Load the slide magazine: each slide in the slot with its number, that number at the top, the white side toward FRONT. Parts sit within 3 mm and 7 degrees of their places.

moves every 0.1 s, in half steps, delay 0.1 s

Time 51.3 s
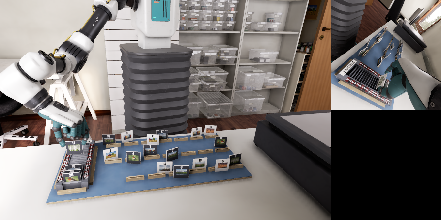C523 R438587394500600500598500519027t516517625i515575625m507544568r490541561l479540555e418536465

R504526504
R504536504
R504536502
R502536502
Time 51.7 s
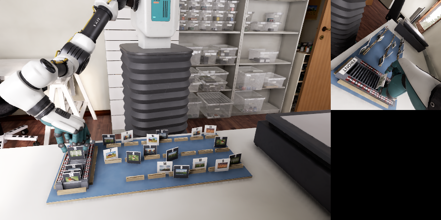C523 R438593394500600500598500519027t516517625i515575625m507544568r490541561l479540555e420537465

R502532504t499504499
R502522504
R500512502
hold
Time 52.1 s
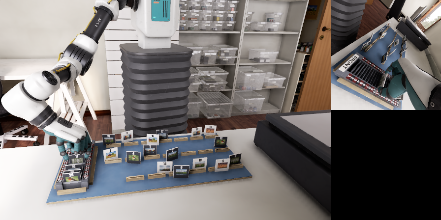C523 R438599394500600500598500519027t515517624i515575625m507544568r490541561l479540555e423538464

hold
hold
hold
Rt500502500i500498500
R502494502t500499500i500499500
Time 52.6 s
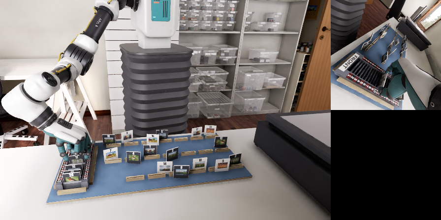C523 R438600394500600500598500519027t515517624i515575625m507544568r490541561l479540555e423538463

R502492504t500498500i500502500
R500486504t500496500i500504500
R500472504t500496500i500505500
R509460505t500497500i500505500m500500501r500500501l500500501
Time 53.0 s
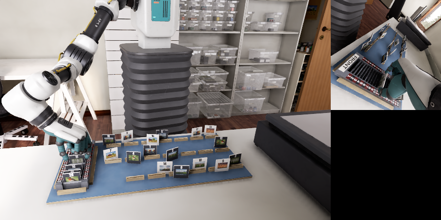C523 R438599394500600500598500519031t515515624i514577626m507544568r490541561l479540555e423538464

R550460518500504500500i500503500m500500503r500500502l500499502
R597470535500508500500m500500504r500499503l500499503
R626482546500510500500i501500500m500500504r500499503
R630490547500510500500r500500502l500500502
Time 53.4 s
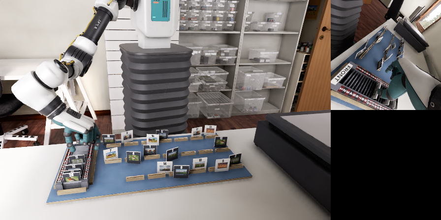C523 R448592397500600500599500517036t514512624i514582626m507543571r490540563l478539557e422541469

R632496545502512500500m500500502r500500502
R628498544502512500500
R622498542500510500500l501500501
R611498539500508500500
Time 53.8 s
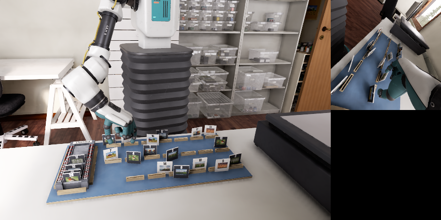C523 R475591407500600500600500508036t515512624i515581626m507543574r490540566l478539559e437552478

R582502531500508500500
R552506518
R525508507
R512508501
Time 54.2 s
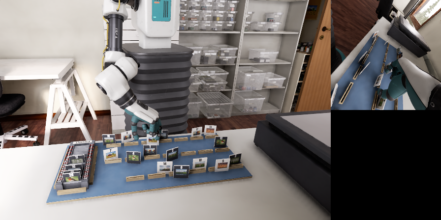C523 R492592413500600500600500503036t515512624i515581626m507543574r490540566l479539560e453556485

R504506500
R504502500
hold
hold
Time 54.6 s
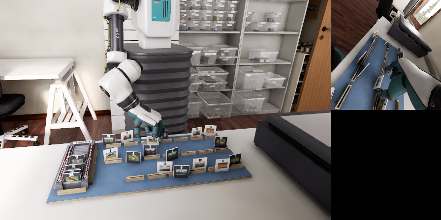C523 R494594412500600500600500503036t515512624i515581626m507543574r490540566l479539560e455556485

hold
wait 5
R502514502
R502530500
R502532500
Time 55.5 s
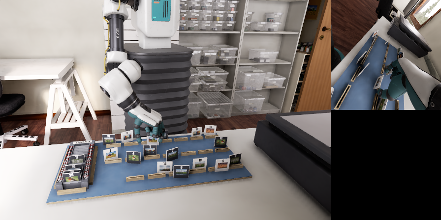C523 R494595412500600500600500503036t515512624i515581626m507543574r490540566l479539560e455556485

R502522502t501505500i500495500
R502508502
Rt500505500i499495500
Rt500504500i500496500
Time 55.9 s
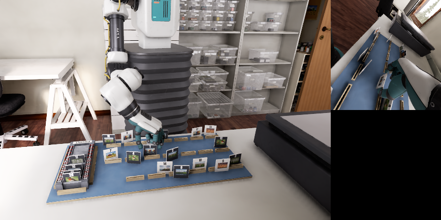C523 R494601412500600501600500503031t515515624i515578626m507543574r490540566l479539560e456557485

Ri500496500m500500499
R500498502i500495499m500500497r500501498l500500498
R500494502t500505499i500495499r500500497
R500480502m500500497r500500497l500500497
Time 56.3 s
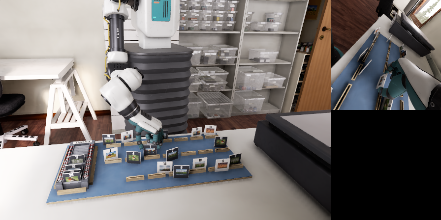C523 R494601412500600500600500503028t515517624i515575626m507543573r490540566l479539559e456557485

R498460502m500500497r500500497
R482440502i501495500l500501498
R456430505500498500500r500501498
R421442509500494500500
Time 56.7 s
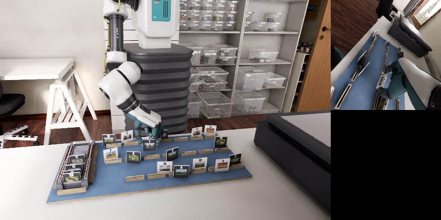C523 R493594412500600500600500503027t515517624i515575625m507544569r490540562l479540556e454556484

R391462513500492500500
R375480512500490500500
R371488513502490500500
R373494513502490500500
